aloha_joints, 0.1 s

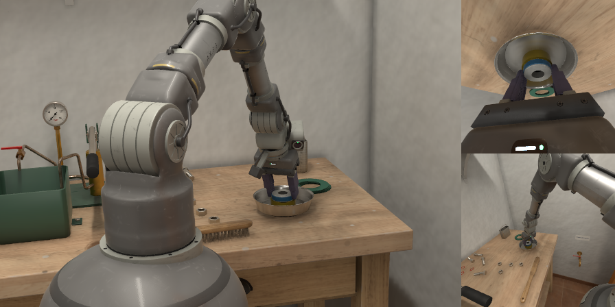R joints -9 55 1 92 -4 9 3, 642 107 53, 39 7 -92, -18 98 0, 51. Torso joints 239. Camera -741 -690 609, 79 54 -27, 56 -83 -4
[-0.159, 0.966, 0.019, 1.606, -0.071, 0.166, 0.058, 0.54, 0.239]

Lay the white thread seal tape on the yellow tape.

[-0.159, 0.967, 0.020, 1.606, -0.071, 0.166, 0.058, 0.77, 0.239]
